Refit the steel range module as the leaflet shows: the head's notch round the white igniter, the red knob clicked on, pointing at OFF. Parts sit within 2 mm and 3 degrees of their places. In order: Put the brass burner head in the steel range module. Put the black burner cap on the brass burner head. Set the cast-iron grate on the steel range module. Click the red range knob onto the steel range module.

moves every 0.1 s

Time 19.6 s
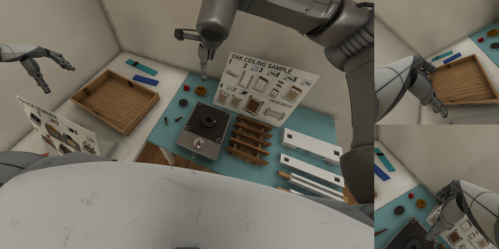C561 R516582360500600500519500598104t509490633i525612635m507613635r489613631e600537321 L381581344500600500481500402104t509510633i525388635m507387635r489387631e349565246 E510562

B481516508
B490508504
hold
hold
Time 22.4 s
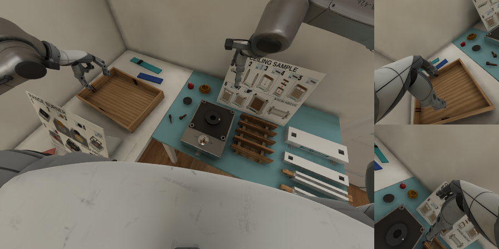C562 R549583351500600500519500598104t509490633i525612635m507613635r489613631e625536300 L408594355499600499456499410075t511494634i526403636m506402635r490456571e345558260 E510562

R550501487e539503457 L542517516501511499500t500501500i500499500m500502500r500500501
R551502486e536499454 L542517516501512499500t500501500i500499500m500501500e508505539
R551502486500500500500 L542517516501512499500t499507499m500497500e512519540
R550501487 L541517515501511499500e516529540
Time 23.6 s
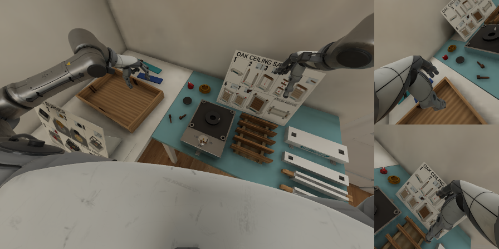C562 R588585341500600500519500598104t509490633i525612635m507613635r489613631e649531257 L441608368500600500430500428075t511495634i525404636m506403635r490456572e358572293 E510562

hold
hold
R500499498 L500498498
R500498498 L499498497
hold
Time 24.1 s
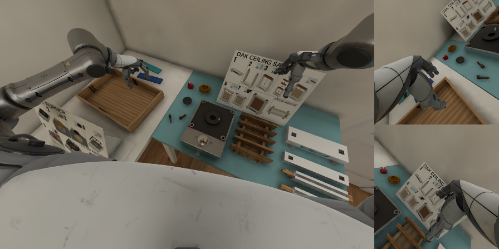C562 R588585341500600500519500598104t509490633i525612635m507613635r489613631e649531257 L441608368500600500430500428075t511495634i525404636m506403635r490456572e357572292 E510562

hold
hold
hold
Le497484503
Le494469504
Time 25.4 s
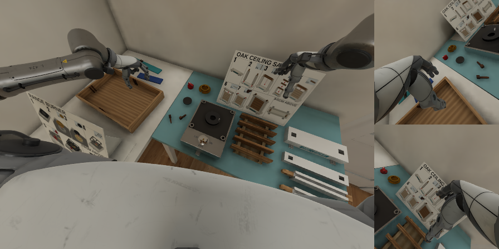C561 R588585340500600500519500598104t509490633i525612635m507613635r489613631e649531257 L441608368500600500430500429075t511495634i525404636m506403635r490456572e354554294 E510562

L523500509500506500500
L535500514500508500500
L542499517501510500500
L547499518501512500500
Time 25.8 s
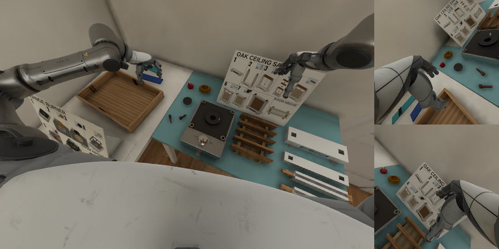C562 R588585340500600500519500598104t509490633i525612635m507613635r489613631e649531256 L457609375500600500421500439075t511495634i525404636m506403635r490456572e363563306 E510562

L548499518500512500500
L548499518500512500500
L548499519501512499500
L548499519501512499500
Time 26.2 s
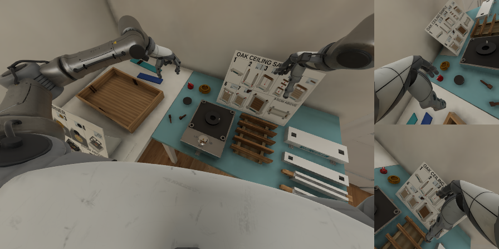C562 R588585340500600500519500598104t509490633i525612635m507613635r489613631e649531256 L479609383500600499411499455075t511495634i525404636m506403635r490456572e380569323 E510562

L548500519501512500500
L548500519501512500500
L548501519501512499500
L546507518501512499500
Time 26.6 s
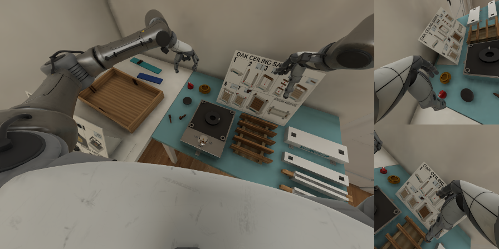C562 R588585340500600500519500598104t509490633i525612635m507613635r489613631e649531256 L500610391500600499404499473075t511495634i525404636m506403635r490456572e401570336 E510562

L544513517501512499500
L540523516501512499500
L535531515501512499500
L532536514501512500500
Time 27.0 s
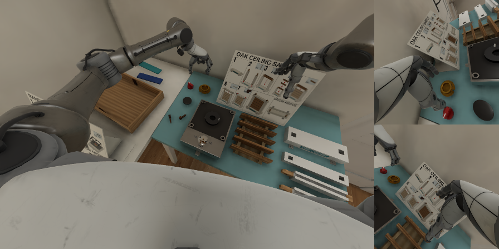C562 R588585340500600500519500598104t509490633i525612635m507613635r489613631e648531256 L518621399500600499400500492075t511495634i525404636m506403635r490456572e423573343 E510562

L530537513501511500500
L526538511501509499500
L520538508502507499500
L510532504502504500500
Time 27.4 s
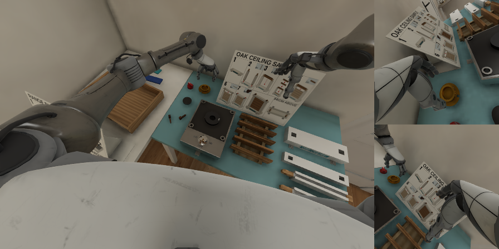C562 R588585340500600500519500598104t509490633i525612635m507613635r489613631e648531256 L529638403500600499400500506075t511495634i525404636m506403635r490456572e444577343 E510562

L501524501
L496513500
hold
hold
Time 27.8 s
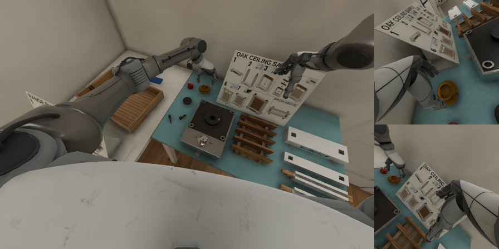C562 R588585340500600500519500598104t509490633i525612635m507613635r489613631e648531256 L529643403500600500400500506075t511495634i525404636m506403635r490456572e448579342 E510562

hold
L499508500
L499516501
L499522501
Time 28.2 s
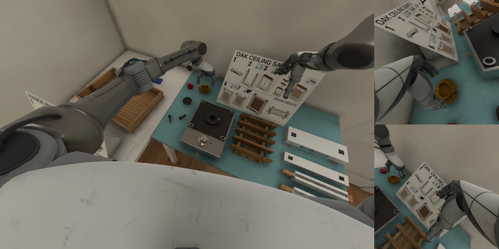C562 R588585340500600500519500598104t509490633i525612635m507613635r489613631e648531256 L529648404500600500400500506075t511495634i525404636m506403635r490456572e450580341 E510562

L498523502
L498520500
L499514498
L499507498
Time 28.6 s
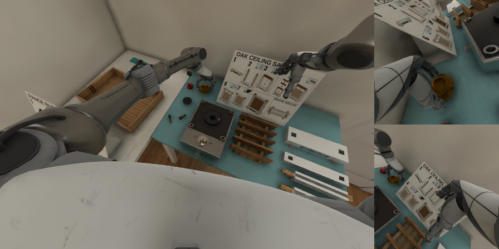C562 R588585340500600500519500598104t509490633i525612635m507613635r489613631e648531256 L529656405500600500400500506075t511495634i525404636m506403635r490456572e457583339 E510562

hold
hold
L498498498
hold
hold
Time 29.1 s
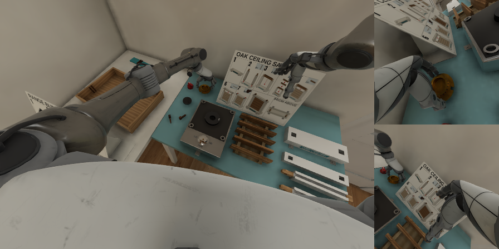C562 R588585340500600500519500598104t509490633i525612635m507613635r489613631e648531256 L529657405500600500400500506075t511495634i525404636m506403635r490456572e457583339 E510562

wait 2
L498498497
hold
L497498498
L498498498
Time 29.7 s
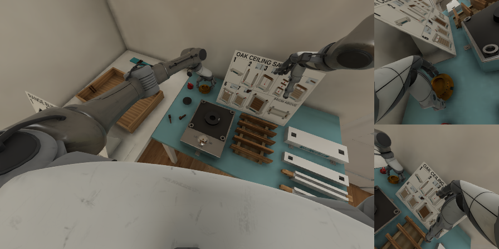C562 R588585340500600500519500598104t509490633i525612635m507613635r489613631e648531256 L529656405500600500400500506075t511495634i525404636m506403635r490456572e456583339 E510562

hold
Lt500498500m500502500
Lt501494500i500503499m500505500
Lt501491500i500507499m500508500
Lt502490500i500509500m500510500
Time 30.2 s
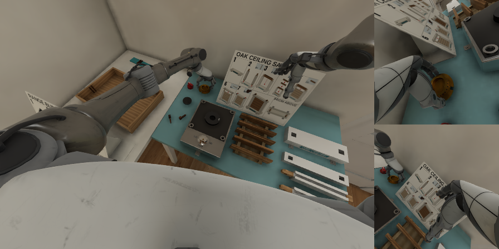C562 R588585340500600500519500598104t509490633i525612635m507613635r489613631e648531256 L529656405500600500400500506065t512489634i525408635m506408635r490456572e456583339 E510562

Lt501496500i500510500m501500500
Lt500501500i500505500
Li500501500m500496500
Lt500493500i500503500m500507500r500500499
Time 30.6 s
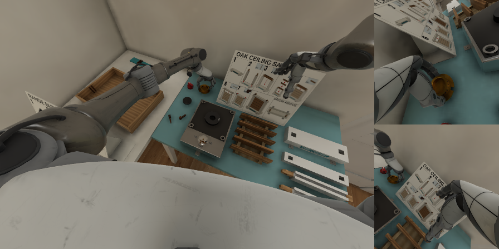C562 R588585340500600500519500598104t509490633i525612635m507613635r489613631e648531256 L529656405500600500400500506059t512487634i525415635m507408635r490456572e456583339 E510562

Lt501484498i499507499m499512498r500500497
Lt501478497i499510499m500514498
Lt501480497i499510499m500511498r500500497
Lt501479496i499514498m500510498r500500497
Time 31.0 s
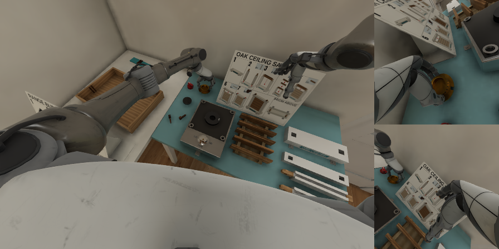C562 R588585340500600500519500598104t509490633i525612635m507613635r489613631e648531256 L529656405500600500400500506051t513483634i526415635m507416635r490456568e456583339 E510562

Lt501479496r499500497
Lt501479496r499500497
Lt501479496r500499497
L498497498t501479496r500499497
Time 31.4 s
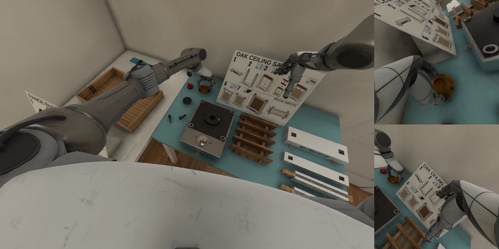C562 R588585340500600500519500598104t509490633i525612635m507613635r489613631e648531256 L529656405500600500400500506051t513483634i526416635m507416635r489456564e456583339 E510562

L498488498t501479496r500499497e498493504
L499477498t501479496
L499464498t501478496r500499498
L499455497500499499500t501478496
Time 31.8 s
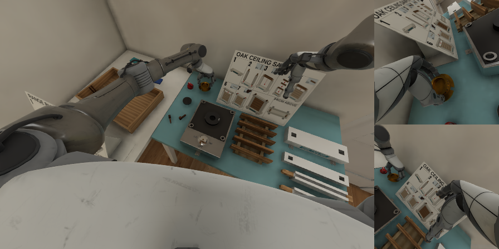C562 R588585340500600500519500598104t509490633i525612635m507613635r489613631e648531256 L529648404499600500400499506051t513483634i526416635m507416635r489455561e450580341 E510562

L499451491500493499500t501478496r500499499
L499454482500486500500t501478496
L500471470499478500500t501478496
L501489462499471500500t501478496
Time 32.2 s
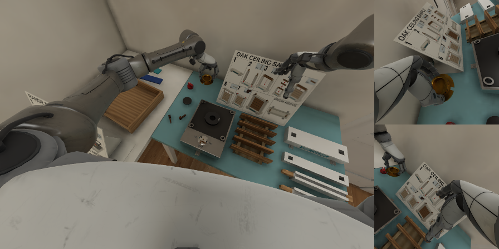C562 R588585340500600500519500598104t509490633i525612635m507613635r489613631e648531256 L529631397499600501401499485051t513483634i526416635m507416635r489454560e434578342 E510562

L503498458499468499500t501478496
L504499457500468499500t501478496
L503499458500468500500t501478496
L503500458499468500500t501478496
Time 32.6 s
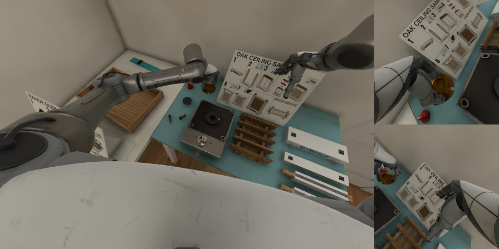C562 R588585340500600500519500598104t509490633i525612635m507613635r489613631e649531256 L530630380500600501420500440051t513483634i526416635m507416635r489454560e427591335 E510562

L503500459499468500500t501478496
L503499459500468500500t501478496
L503499459500467500500t501478496
L503500459500467501500t501478496
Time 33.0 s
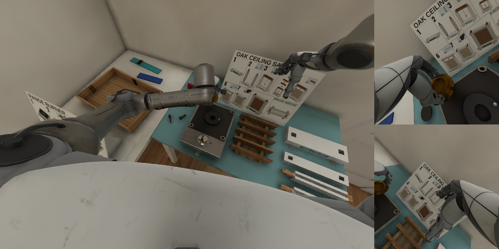C562 R588585340500600500519500598104t509490633i525612635m507613635r489613631e648531256 L531630362502600500458501409051t513483634i526416635m507416635r489454560e435605327 E510562

L503500459499468502500t501478496e541522482
L503500460499469502500t501478496e539512488
L504500467499476501500t501478496e526490507
L504501476499484501500t501478496e511447543
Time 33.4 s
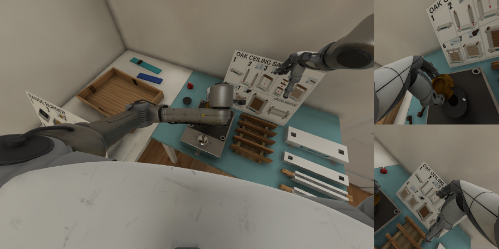C561 R588585340500600500519500598104t509490633i525612635m507613635r489613631e648531257 L533630346502600501501501400051t513483634i526416635m507416635r489454560e448609323 E510562

L500502483499486502500t501478496e509429552
L496502486498486503500t501478496m500509498e515436538
L498506488498489502500t501478496e516458521
L499512491499493502500t500478496e512477510
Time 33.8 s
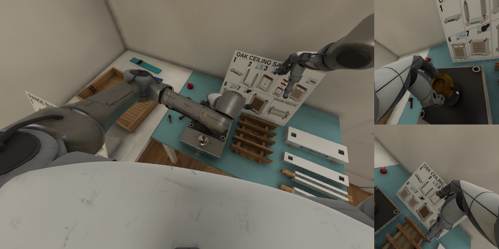C562 R588585340500600500519500598104t509490633i525612635m507613635r489613631e648531256 L533633339501600501520501402051t513483634i526416635m507416635r489454560e453585339 E510562

L499511495499497501500t500478496e507490504
L498504498t500478496e502495502
Lt500478496
Lt500478496
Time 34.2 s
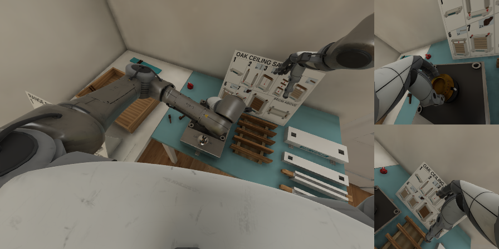C562 R588585340500600500519500598104t509490633i525612635m507613635r489613631e648531256 L533636338500600500523500403051t513483634i526416635m507416635r489454560e454582340 E510562

Lt500478496
Lt500478496
Lt500478496
Lt500478496
L499499500t500478496
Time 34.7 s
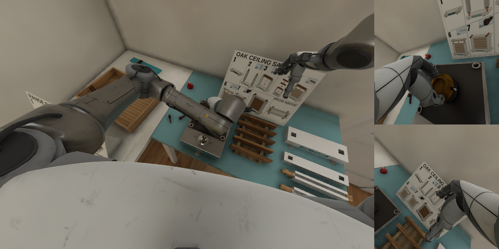C562 R588585340500600500519500598104t509490633i525612635m507613635r489613631e648531256 L533636338500600500523500403051t513483634i526416635m507416635r489454560e454582340 E510562

L499499501t500478496
Lt500478496
Lt500478496
Lt500478496
Lt500478496
L499500499t500478496
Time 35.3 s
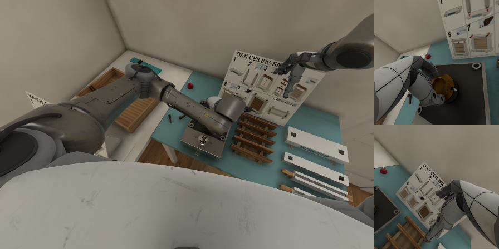C562 R588585340500600500519500598104t509490633i525612635m507613635r489613631e648531256 L533636339500600500523500403051t513483634i526416635m507416635r489454560e454582340 E510562

L500505501500499500500t500478496e503498501
L501510501t500478496e504495502
L500510500t500478496e504494502
L499508499t500478496e503494502
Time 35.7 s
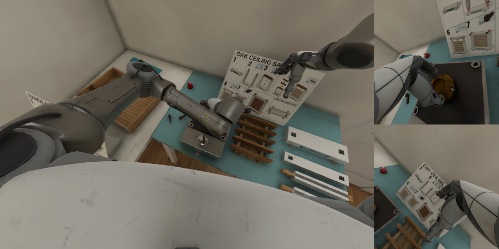C562 R588585340500600500519500598104t509490633i525612635m507613635r489613631e648531256 L533640339500600500523500403051t513483634i526416635m507416635r489454560e455581340 E510562

L499507499t500478496e503494502
L499505499t500478496e503494502
Lt500478496e502496501
Lt500478496
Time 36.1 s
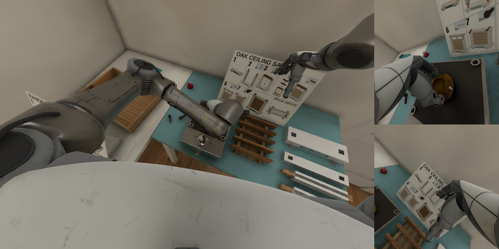C562 R588585340500600500519500598104t509490633i525612635m507613635r489613631e648531257 L533643339500600500523500403051t513483634i526416635m507416635r489454560e456579341 E510562

Lt500478496
Lt500478496
Lt500478496
Lt500478496
L499501499t500486498i499509499m500506499
Lt500497500i500502500m500501500
Lt500501500i500499500m500499500
hold
Li500499500m500499500
Lt500501500i500499500m500499500
Lt499503500i500496500m500496500
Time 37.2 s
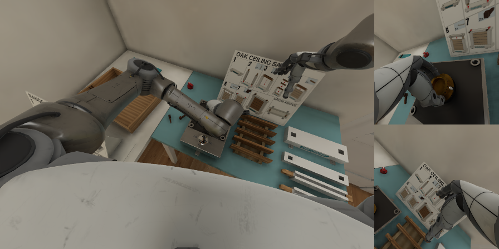C561 R588585340500600500519500598104t509490633i525612635m507613635r489613631e648531257 L533643339500600500523500403055t513485634i526414635m507414635r489454560e456579341 E510562

Lt499508500i500492500m500492500r500502504
Li499489500m500489500r500501506
Lt499504500i499490500m500491501r500501506
Li500498500m500493501r500501506
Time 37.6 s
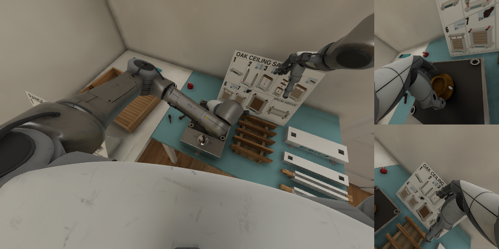C562 R588585340500600500519500598104t509490633i525612635m507613635r489613631e648531257 L533643339500600500523500403074t512492634i525403635m507403635r489455567e456579341 E510562

Li500503500m500501500r500501505
Lm500504500
hold
Lt500499500
hold
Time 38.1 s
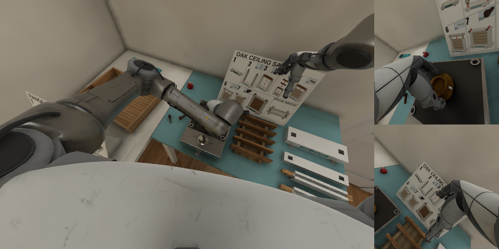C562 R588585340500600500519500598104t509490633i525612635m507613635r489613631e648531257 L533643339500600500523500403070t512492634i525406635m507406635r489456571e456579341 E510562

hold
L499488500t500503500i500497500m500497500e503484506
L497477501e504468511
L492469507500501500500i500498500e498454515
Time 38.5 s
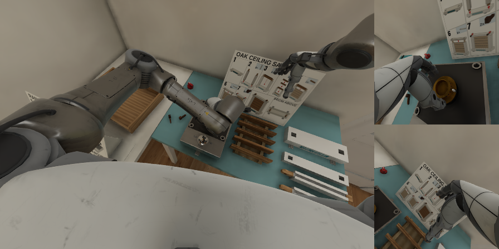C562 R588585340500600500519500598104t509490633i525612635m507613635r489613631e648531256 L533637340500600500523500403075t511494634i525403635m507403635r489456571e457572344 E510562

L484467516500502500500e486456514
L474474526500503500500e469468511
L467483534499504500500e458478507
L464490539499504500500e454481504
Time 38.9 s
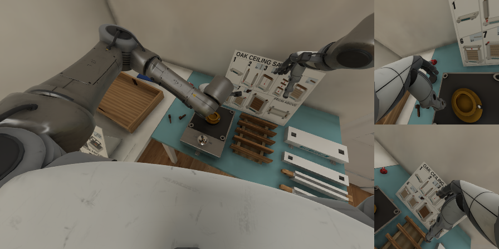C562 R588585340500600500519500598104t509490633i525612635m507613635r489613631e648531257 L522627353500600500518500402075t511495634i525403635m507403635r489456571e445557349 E510562

L464495539500505500500e456483501
L464500538501505500500e456493497
L465504538501504500500e458502494
L465511537500504500500e463503493
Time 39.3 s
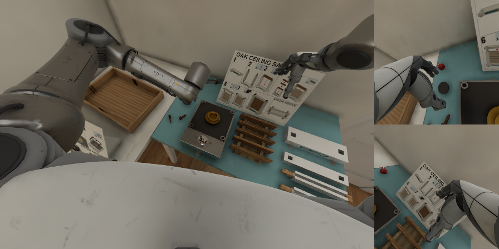C562 R588585340500600500519500598104t509490633i525612635m507613635r489613631e648531256 L507629370500600500511500401075t511495634i525403635m507403635r489456571e425553348 E510562

L467519534500504500500
L477529524501503499500
L487537512
L495534503e503521497
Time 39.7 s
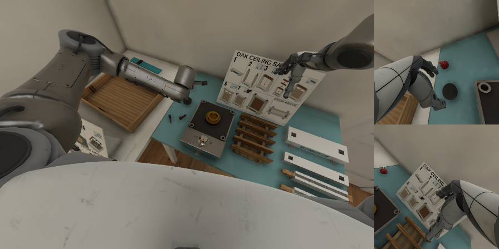C562 R588585340500600500519500598104t509490633i525612635m507613635r489613631e649531256 L499642379500600500508500400075t511495634i525403635m507403635r489456571e417559345 E510562

L499525500e505516498
L500514499
L500504498500500500500
L499500498
hold
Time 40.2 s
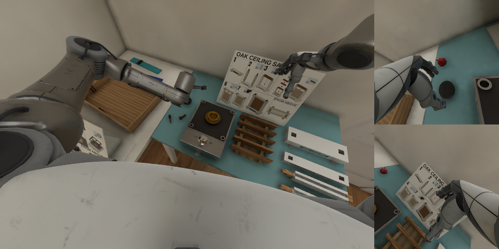C562 R588585340500600500519500598104t509490633i525612635m507613635r489613631e649531256 L499647379500600500508500400075t511495634i525403635m507403635r489456571e418563345 E510562

hold
hold
L500507500
L500516501
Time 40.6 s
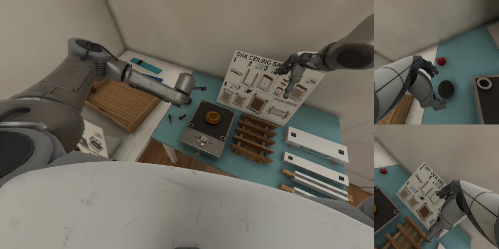C562 R588585340500600500519500598104t509490633i525612635m507613635r489613631e649531256 L499649380500600500508500400075t511495634i525403635m507403635r489456571e418564344 E510562

L500521501
L500522501
L500519500e506512498
L499514499e505508499
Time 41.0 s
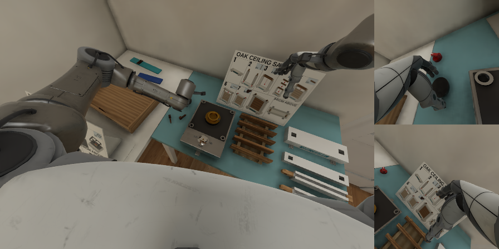C562 R588585340500600500519500598104t509490633i525612635m507613635r489613631e649531256 L499658380500600500508500400075t511495634i525403635m507403635r489456571e420570343 E510562

L499508499e503505499
L499502499
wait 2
Lt500498500i500504500m500503500
Lt501494500i500507500m500507500
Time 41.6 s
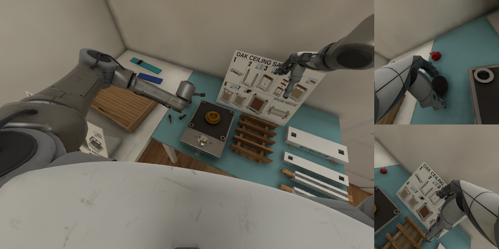C562 R588585340500600500519500598104t509490633i525612635m507613635r489613631e648531256 L499660380500600500508500400074t511494634i525404635m507404635r489456571e421571343 E510562

Lt501491500i500510500m500510500
Lt502490500i500510500m500511500
Lt502490500i500505500m500505500
Lt500502500i500505500m500505500
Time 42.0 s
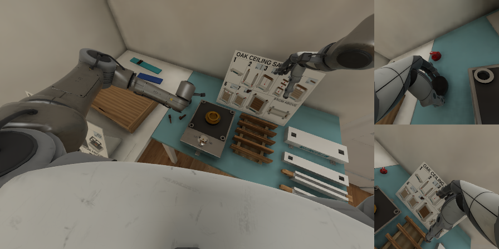C562 R588585340500600500519500598104t509490633i525612635m507613635r489613631e648531256 L499660380500600500508500400055t513485634i526415635m507414636r489456571e421571343 E510562

Lt500497500i500502500m500502499
Lt500491499i500504500m500505499r500500498
Lt501484498i499505499m500505498r500500497
Lt501485498r500500497
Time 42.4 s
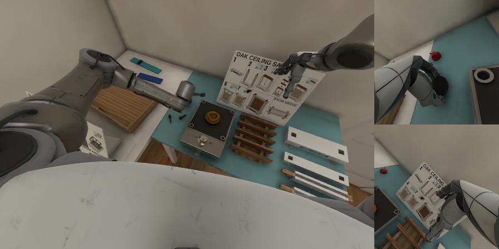C562 R588585340500600500519500598104t509490633i525612635m507613635r489613631e648531256 L499660380500600500508500400053t513485634i526416635m507416635r489456569e421571343 E510562

Lt501484498i499508499m500508498r500500497
Lt501485498m500509499r500500497
Lt501485498r500500497
Lt501485498i499509499r500499497
